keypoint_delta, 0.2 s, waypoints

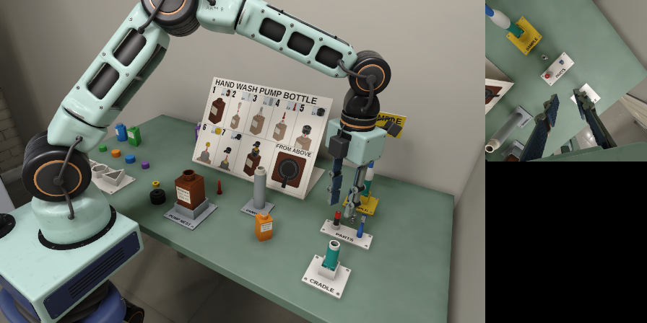R 219 423 537, 1 100 -1, 48 -1 -87, 37. Base. Camera 563, 0 51 86, 100 0 0

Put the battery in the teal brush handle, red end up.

R508502518492500496507500506
